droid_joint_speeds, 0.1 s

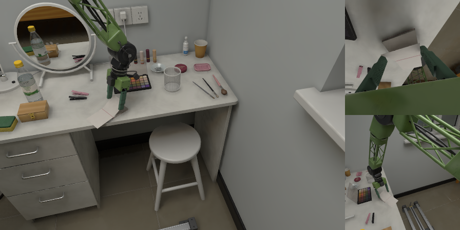R joints -5 59 94 3 43 0, 852 74 42, -29 1 -96, 4 -100 -2, 86. Torso joints 721. Base. Camera 517 -759 772, 45 57 -68, 78 -62 0

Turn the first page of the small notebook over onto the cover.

[-0.01, -0.13, 0.33, -0.04, -0.67, 0.04, 0.19, 0.001, 0.000, 0.000, 0.00]
